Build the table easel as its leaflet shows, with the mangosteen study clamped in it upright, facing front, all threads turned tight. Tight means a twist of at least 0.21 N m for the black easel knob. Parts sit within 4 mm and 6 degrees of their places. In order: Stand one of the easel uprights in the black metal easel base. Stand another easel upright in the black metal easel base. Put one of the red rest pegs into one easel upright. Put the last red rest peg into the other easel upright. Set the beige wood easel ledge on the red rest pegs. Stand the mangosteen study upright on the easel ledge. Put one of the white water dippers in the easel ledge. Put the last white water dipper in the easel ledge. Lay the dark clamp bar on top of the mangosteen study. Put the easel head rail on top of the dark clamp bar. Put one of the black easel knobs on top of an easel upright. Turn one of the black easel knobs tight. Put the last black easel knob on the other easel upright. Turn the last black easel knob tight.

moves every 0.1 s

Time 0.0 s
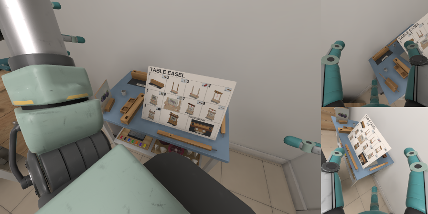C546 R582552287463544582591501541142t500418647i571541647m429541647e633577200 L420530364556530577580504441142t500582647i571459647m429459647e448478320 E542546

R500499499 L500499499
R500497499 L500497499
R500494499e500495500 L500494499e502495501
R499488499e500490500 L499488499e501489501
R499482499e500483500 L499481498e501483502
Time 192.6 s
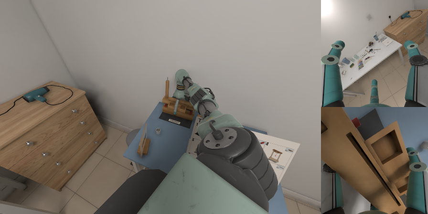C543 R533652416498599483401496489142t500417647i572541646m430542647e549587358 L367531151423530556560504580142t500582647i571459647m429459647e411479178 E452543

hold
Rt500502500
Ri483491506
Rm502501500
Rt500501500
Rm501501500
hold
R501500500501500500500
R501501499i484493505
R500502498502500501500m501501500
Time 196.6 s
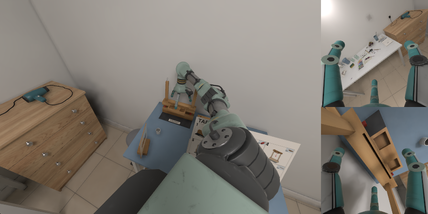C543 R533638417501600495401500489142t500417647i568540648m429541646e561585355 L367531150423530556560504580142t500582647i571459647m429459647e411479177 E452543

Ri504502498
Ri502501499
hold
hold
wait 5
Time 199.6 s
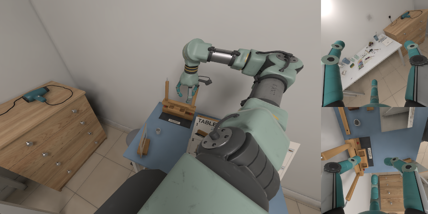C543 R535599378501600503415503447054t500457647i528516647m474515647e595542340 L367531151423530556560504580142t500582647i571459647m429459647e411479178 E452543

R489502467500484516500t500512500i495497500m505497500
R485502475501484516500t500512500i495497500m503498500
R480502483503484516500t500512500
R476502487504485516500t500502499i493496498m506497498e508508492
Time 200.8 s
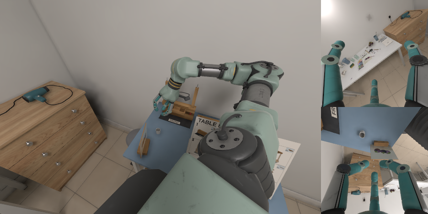C543 R499609361466594492452475416029t500477647i519511647m481511647e587555348 L367531151423530556560504580142t500582647i571459647m429459647e411479178 E452543

R455531474485500488500m499500500
R459532473484501486500e435539528
R463531474485501486500
R467529475486502487500
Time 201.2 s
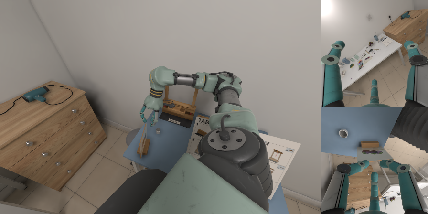C543 R484620351480595474447467422030t500477647i520512647m480511647e566569358 L367531151423530556560504580142t500582647i571459647m429459647e411479178 E452543

R475523480489502490500
R483516486492501493500
R491508492496501496500
R497502496498500498500
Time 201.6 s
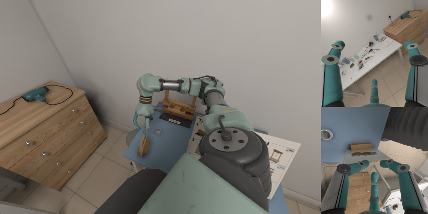C543 R478627345489593464442465426030t500477647i520512647m480511647e554575360 L367531150423530556560504580142t500582647i571459647m429459647e412479178 E452543

hold
hold
hold
R500499500
hold
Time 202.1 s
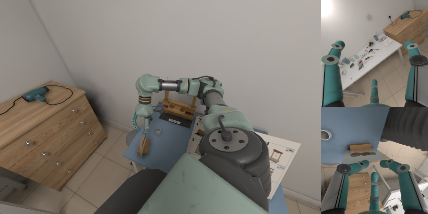C543 R477627345490593463442465426030t500477647i520512647m480511647e553575360 L367531150423530556560504580142t500582647i571459647m429459647e411479178 E452543

hold
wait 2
R502500501
hold
hold
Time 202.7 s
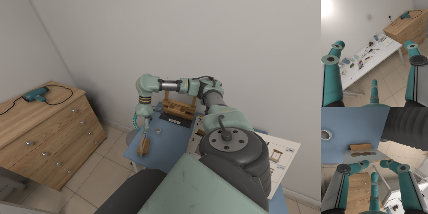C543 R477627346490593464442465426030t500477647i520512647m480511647e553575360 L367531150423530556560504580142t500582647i571459647m429459647e411479178 E452543

hold
hold
R500504500
R500511500
R500519501
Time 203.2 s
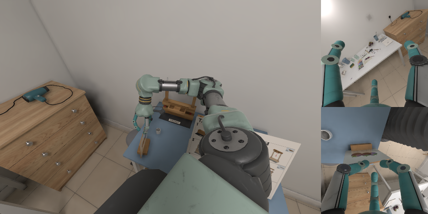C543 R477629346490593464442465426030t500477647i520512647m480511647e553576360 L367531150423530556560504580142t500582647i571459647m429459647e411479178 E452543

R500524501500501501500
R500524501
R500520500
R500514500
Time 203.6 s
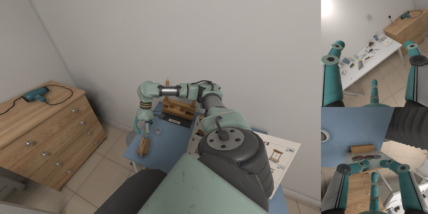C543 R477637346489592463442464427030t500477647i520512647m480511647e553580359 L367531150423530556560504580142t500582647i571459647m429459647e411479178 E452543

R500509500
hold
R501501499
hold
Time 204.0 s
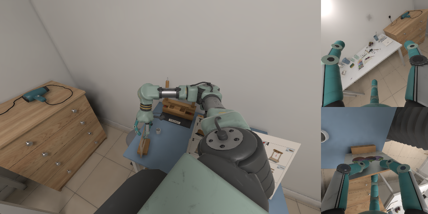C543 R477640346489592464442464427030t500477647i520512647m480511647e553581359 L367531150423530556560504580142t500582647i571459647m429459647e411479178 E452543

R501499499t500505500i496498500m504498500
Ri496497500m505497500
Rt500505500i496497500
Rt500505500i495497500m505497500
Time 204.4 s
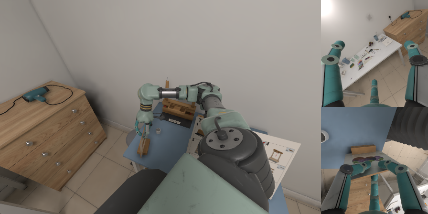C543 R477640346489593464442464427020t500482647i516509647m484509647e553581359 L367531150423530556560504580142t500582647i571459647m429459647e411479178 E452543

Rt500505500i495497500m505497500
Rt500505500i495497500m505497500
Rt500505500i495497500m505497500
Rt500505500i495497500m505497500
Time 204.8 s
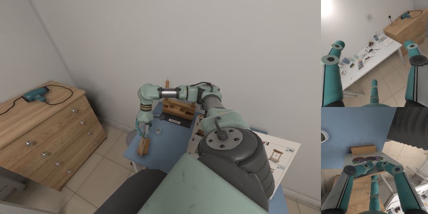C543 R477640346489592464442464427009t500488647i511506647m489506648e553581359 L367531150423530556560504580142t500582647i571459647m429459647e411479178 E452543

Rt500501500i495497500m501499500
Ri494497499
Rt500503499i497499499m505498498
Rt500509496i490495494m513493493
Rt500515493i484492489m520489488
